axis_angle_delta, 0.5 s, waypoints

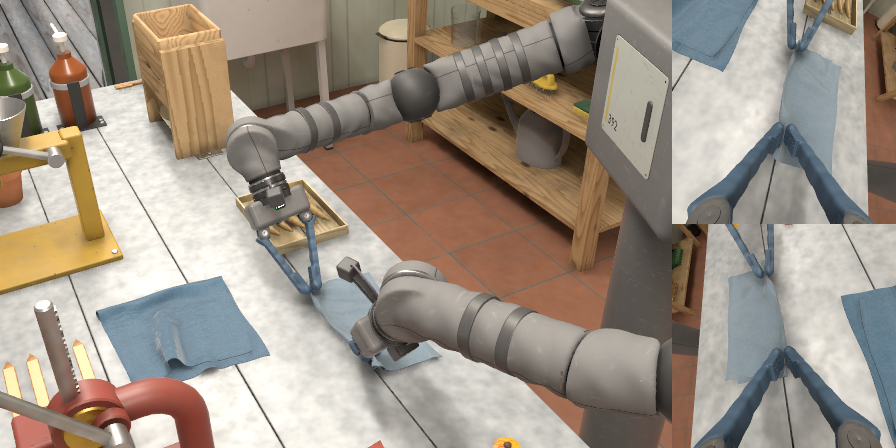R 604 -1 890, -31 51 -81, 93 34 -14, 1. L 528 161 889, 15 -58 -80, -89 -43 15, 1. Camera 640 1046 1701, -7 -83 -55, -99 10 -3

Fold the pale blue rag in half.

right position: 0.2 0.1 1.1; rotation: 0.51 -0.86 -0.05 1.7; gripper: 0.0
left position: 0.2 0.1 1.2; rotation: 0.40 -0.92 0.05 2.0; gripper: 0.0
